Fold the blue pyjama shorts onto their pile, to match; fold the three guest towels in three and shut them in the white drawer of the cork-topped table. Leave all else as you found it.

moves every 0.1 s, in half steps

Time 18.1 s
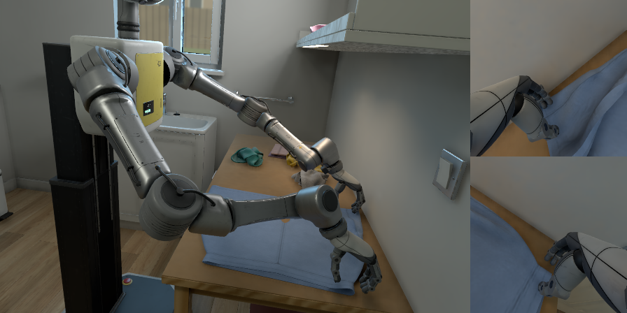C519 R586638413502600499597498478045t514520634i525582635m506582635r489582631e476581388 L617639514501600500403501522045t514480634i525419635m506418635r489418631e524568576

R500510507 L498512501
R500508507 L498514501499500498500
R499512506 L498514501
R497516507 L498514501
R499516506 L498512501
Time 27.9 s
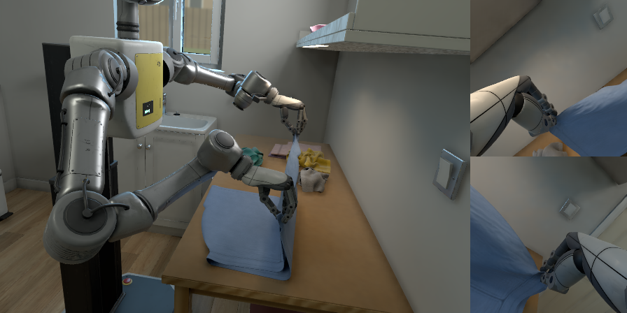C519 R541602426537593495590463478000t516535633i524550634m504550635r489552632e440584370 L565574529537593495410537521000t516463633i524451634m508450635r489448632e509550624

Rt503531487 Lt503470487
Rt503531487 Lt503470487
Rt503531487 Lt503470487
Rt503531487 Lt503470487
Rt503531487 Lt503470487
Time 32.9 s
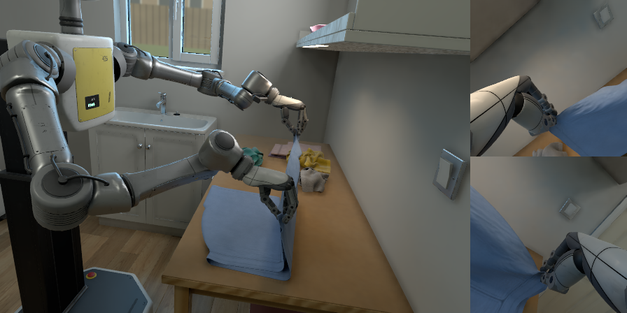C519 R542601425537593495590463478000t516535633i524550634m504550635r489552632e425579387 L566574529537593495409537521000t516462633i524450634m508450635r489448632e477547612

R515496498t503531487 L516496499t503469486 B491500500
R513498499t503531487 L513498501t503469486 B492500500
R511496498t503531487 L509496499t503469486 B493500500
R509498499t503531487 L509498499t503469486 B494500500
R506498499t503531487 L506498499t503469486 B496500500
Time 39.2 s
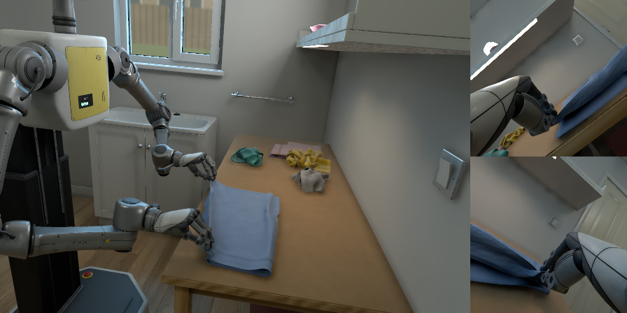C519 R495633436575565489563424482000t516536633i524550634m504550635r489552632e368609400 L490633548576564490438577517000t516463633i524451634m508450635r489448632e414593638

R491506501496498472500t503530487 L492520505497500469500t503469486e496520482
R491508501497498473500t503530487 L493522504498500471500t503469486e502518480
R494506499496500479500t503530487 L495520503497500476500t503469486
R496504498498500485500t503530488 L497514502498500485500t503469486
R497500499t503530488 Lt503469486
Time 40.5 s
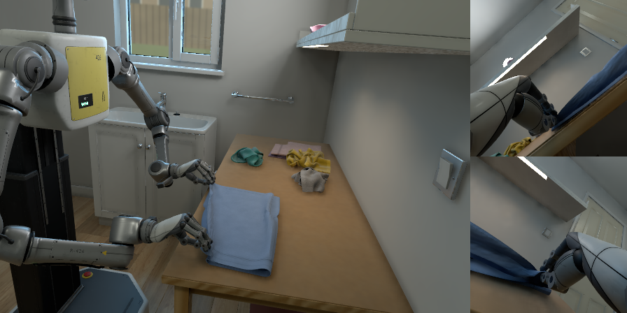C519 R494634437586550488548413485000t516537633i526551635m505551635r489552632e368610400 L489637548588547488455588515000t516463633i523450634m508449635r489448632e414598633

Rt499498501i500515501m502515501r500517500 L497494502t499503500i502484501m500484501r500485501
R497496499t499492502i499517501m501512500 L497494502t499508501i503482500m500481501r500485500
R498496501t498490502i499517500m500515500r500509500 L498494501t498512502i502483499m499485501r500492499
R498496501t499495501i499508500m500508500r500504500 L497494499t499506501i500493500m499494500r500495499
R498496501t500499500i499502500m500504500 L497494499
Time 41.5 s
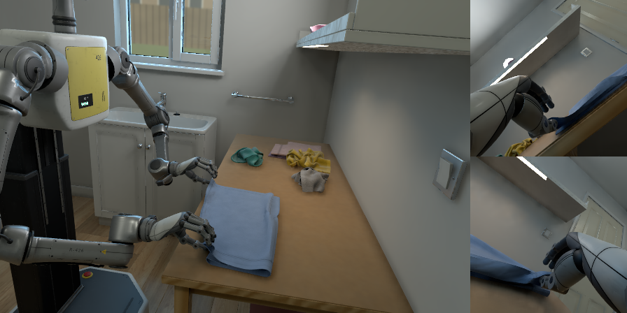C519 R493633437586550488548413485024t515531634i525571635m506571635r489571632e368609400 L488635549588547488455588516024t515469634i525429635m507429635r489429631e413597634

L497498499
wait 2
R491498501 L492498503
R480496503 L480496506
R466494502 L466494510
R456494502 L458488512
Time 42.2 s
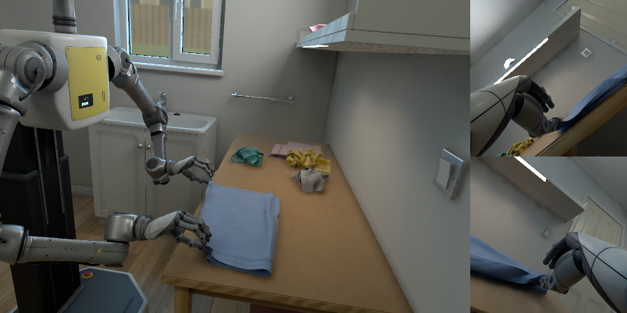C519 R489633437586550488548413485024t515531634i525571635m506571635r489571632e365609399 L484635550588547488455588515024t515469634i525429635m507429635r489429631e411596635

R456490502500500504500 L462484514500500504500
R462486500501500509500 L472480515502500511500
R471478495502500515500 L481474519502500518500
R475472490503500520500 L487468520502500522500e497460537
R477462486505500523500 L490458522502500525500
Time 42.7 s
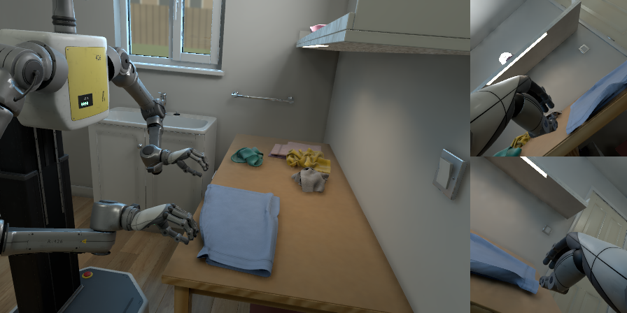C519 R480628436579560489558420483024t515531634i525571635m506571635r489571632e355607397 L478629555580559489443581517024t515469634i525429635m507429635r489429631e407590643

R479454485505500523500 L493450523503500527500
R484456486503500520500 L495454522502500522500
R490464488501500516500 L499462517502500518500
R496480493 L500476512
R498490497
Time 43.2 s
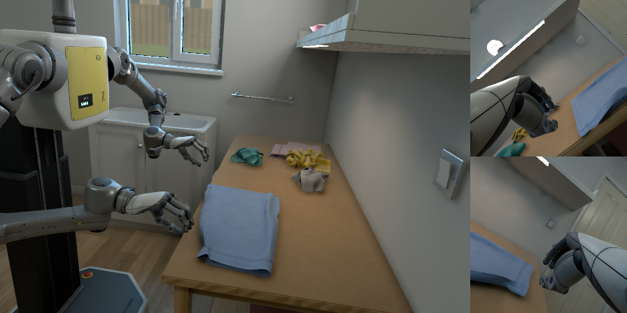C519 R477621433570571491569430482024t515531634i525571635m506571635r489571632e352603393 L477620559570571490431570518024t515469634i525429635m507429635r489429631e407579651

L498496501500500500500
hold
hold
L513484506501500506500t500501500i500499500m500499500r500499500
L529466512503500512500t499505500i500496500m500495500r500496500e528462515
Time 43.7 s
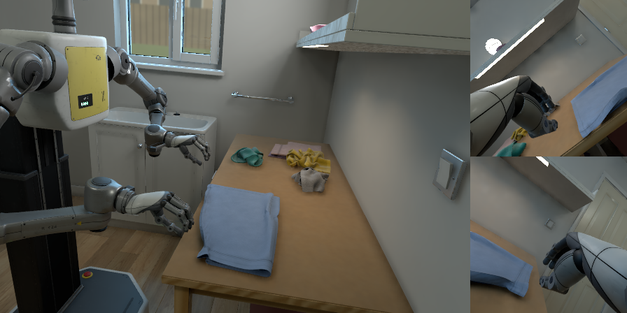C519 R477620433570570490568429482024t515531634i525571635m506571635r489571632e352603393 L479619560568573490429568518025t515470634i525429635m507429635r489428631e408578651

L549444521504500521500t499508500i500492500m500492500r500492500e544434522
L562432527504500526500t499509500i500491500m500491500r500491500e551414525
L569430527505500530500e556402522
L574442527505500530500e556402514
L576460528505500530500
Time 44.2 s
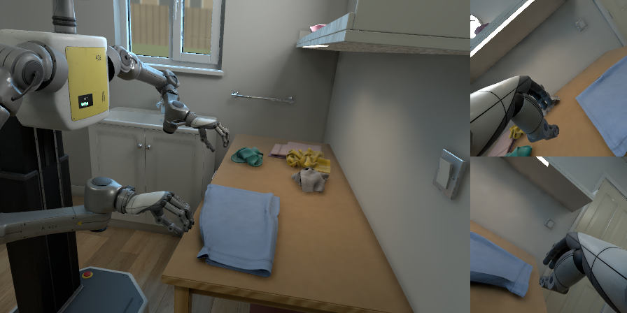C519 R477620433570570490568429482024t515531634i525571635m506571635r489571632e352603393 L495605567548588493415548521044t514479634i525419635m507419635r489418631e420556657

L581476527505498527500
L582488526504498526500
L583494523503500524500
L586494524504500521500
L588496523504500521500e553466476
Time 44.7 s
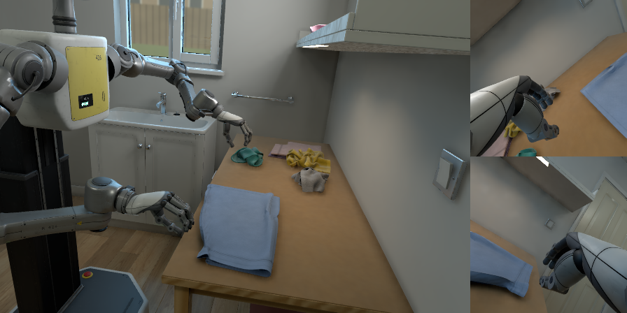C519 R477620433570570490568429482024t515531634i525571635m506571635r489571632e352603393 L517603573527596497406527522045t514480634i525419635m507419635r489418631e432543655

L592496523504498521500e559468470
L595496520502498522500e561470466
L598498521504500521500e566476459
L597498519504500521500e567480453
L581496516503500517500e558484457
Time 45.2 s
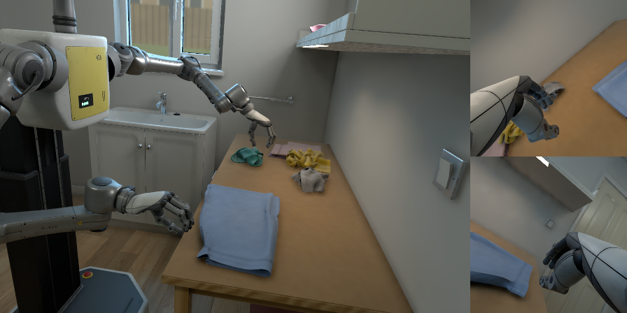C519 R477620433570570490568429482024t515531634i525571635m506571635r489571632e352603393 L541603579507600499403508523045t514480634i525419635m507419635r489418631e447535646

L557496509502498511500e544488465
L528498504501498506500e527496479
Re506498499 L508496502
hold
R498498501500500500500
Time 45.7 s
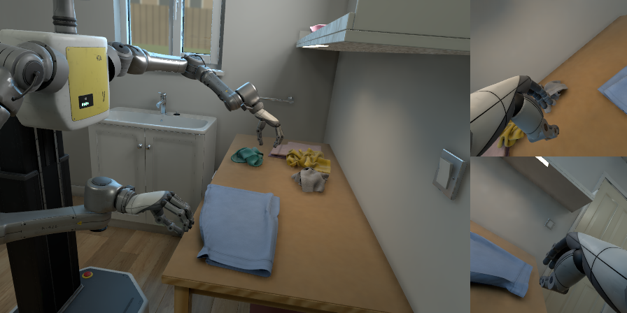C519 R477620433570570490568429482024t515531634i525571635m506571635r489571632e352603393 L546603580503600500402503522045t514480634i525419635m507419635r489418631e453532641

hold
hold
R499498498 B502502500
B507507500
B514515500
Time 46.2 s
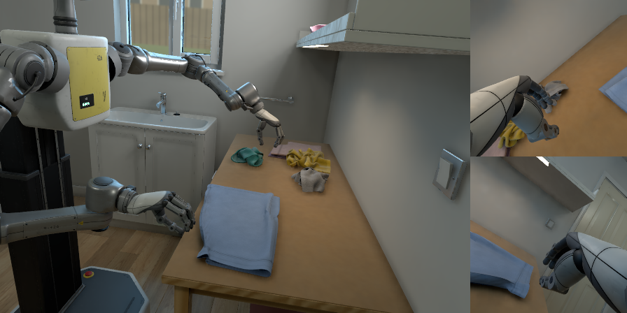C519 R479620434570571491568429482024t515531634i525571635m506571635r489571632e354603394 L548602580504600500402504522045t514480634i525419635m507419635r489418631e454533642

B522524500
B529532500
B535539500
B540544500
B544548500
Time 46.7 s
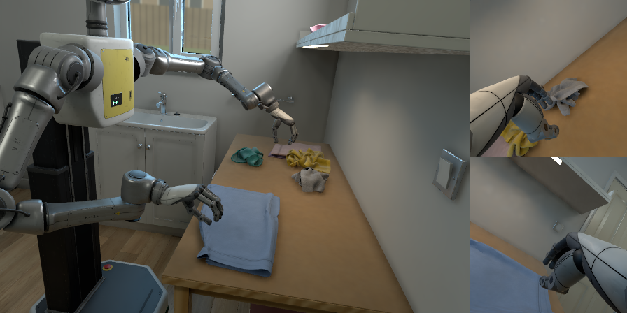C519 R498620450570571490569429482024t515531634i525571635m506571635r489571632e371603408 L568603597504600500402504522045t514480634i525419635m507419635r489418631e472533656

B547551500
B548552500
B548552500
B546550501
B544548501
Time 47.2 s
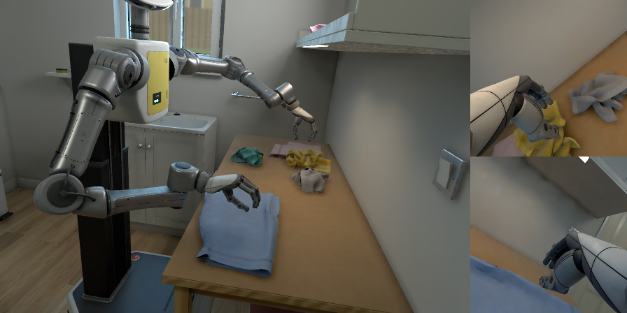C519 R526620473570571490569430482024t515531634i525571635m506571635r489571632e398603431 L595603620503600500402503522045t514480634i525419635m507419635r489418631e499533679

B540544500
B535538500
B528531500
L495494496 B522523500
B514516500
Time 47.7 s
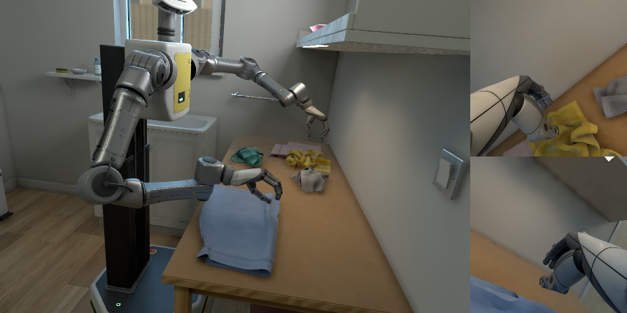C519 R544620488570571490569430482024t515531634i525571635m506571635r489571632e417603446 L613603634503600500402503522045t514480634i525419635m507419635r489418631e518533695

B506507500
hold
hold
hold
hold
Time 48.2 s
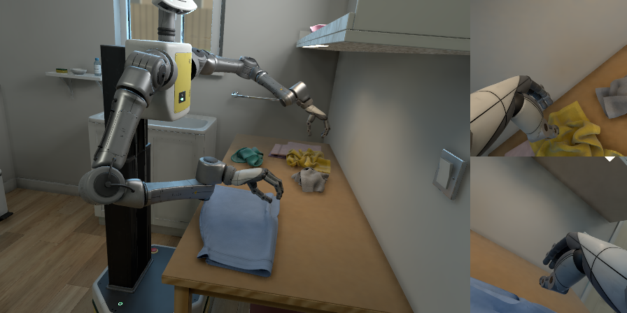C519 R544620488570571490569429482024t515531634i525571635m506571635r489571632e419603448 L613602635504600500402504522045t514480634i525419635m507419635r489418631e520533697

hold
hold
hold
hold
hold
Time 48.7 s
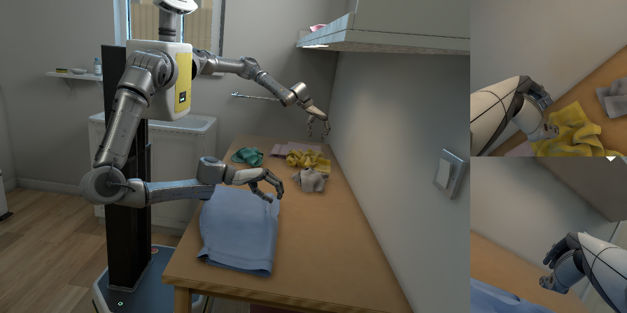C519 R544620488570571490569429482024t515531634i525571635m506571635r489571632e419603448 L613603635504600500402504522045t514480634i525419635m507419635r489418631e520533697

hold
L506508491
L516516480500502500500
L525530468
L532540461500504500500
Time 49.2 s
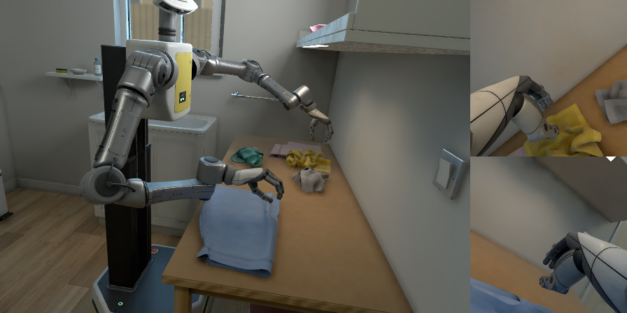C519 R544620488570571490569430482024t515531634i525571635m506571635r489571632e419603448 L617607630503600500403503523045t514480634i525419635m507419635r489418631e523536693

L532548461500504500500
L530550465500504500500
L526552470
L522554475502504499500
L519556481
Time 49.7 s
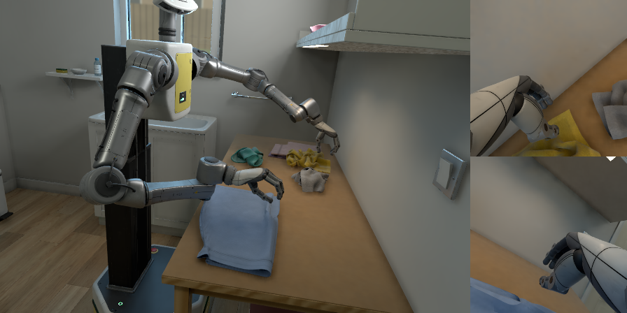C519 R544620488570571490569430482024t515531634i525571635m506571635r489571632e419603448 L625621622502600500404502527045t514480634i525419635m507419635r489418631e531546682

L515556483499504498500
L513560487e514538465
L511560491e512534466
L507552493e507534470
L502538496
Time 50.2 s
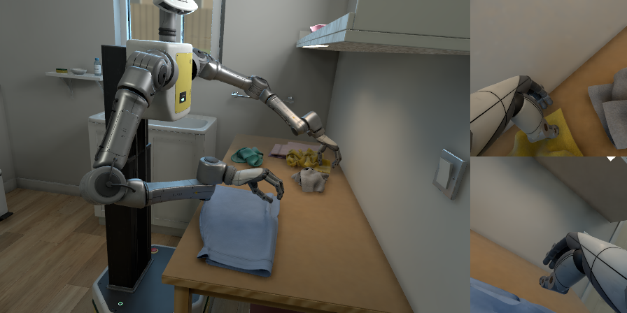C519 R544620488570571490569430482024t515531634i525571635m506571635r489571632e419603448 L628636620502600499404502528045t514480634i525419635m507419635r489418631e533555675

L499520498
hold
L498498501
hold
L498498501
L497504499
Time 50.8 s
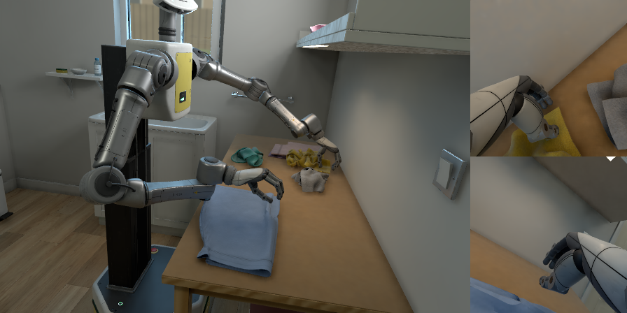C519 R544620488570571490569430482024t515531634i525571635m506571635r489571632e419603448 L628638620503600499404503528045t514480634i525419635m507419635r489418631e533557673

L497510499
L497510499
L498508501
L498510501502498499500
L498514501
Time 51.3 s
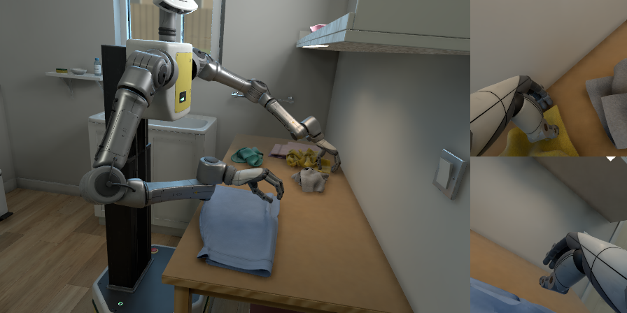C519 R544620488570571490569430482024t515531634i525571635m506571635r489571632e419603448 L628641620503600500404503527045t514480634i525419635m507419635r489418631e533559672

L498512501
L498510501
hold
hold
Lt500498500i500501500m500502500r500502500
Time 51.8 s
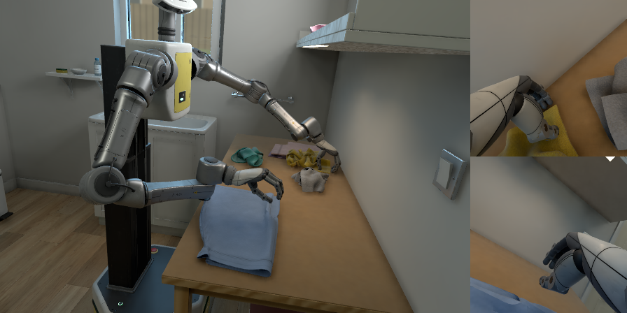C519 R544620488570571490569429482024t515531634i525571635m506571635r489571632e419603448 L629642620503600500404502527045t513480634i525419635m507419635r489418631e533560671

L497508502500500500500t501494500i500504500m500505500r500505500
L497506502t501495500m500505500r500505500
Lt501495500i500504500m500505500r500505500
L498504501t500501500i500504500m500505500r500505500
Li500504500m500505500r500505500
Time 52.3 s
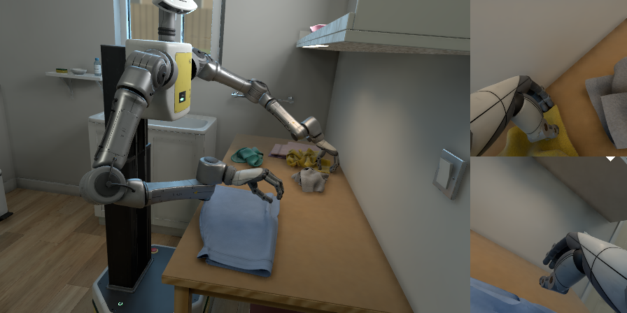C519 R544620488570571490569429482024t515531634i525571635m506571635r489571632e419603448 L628642620502600500404502527037t514479634i525425635m507427635r489426631e533560671

Li500504500m500505500r500505500
Li500504500m500505500r500505500
Lt500499500i500504500m500505500r500505500
Li500504500m500505500r500505500
Li500504500m500505500r500505500
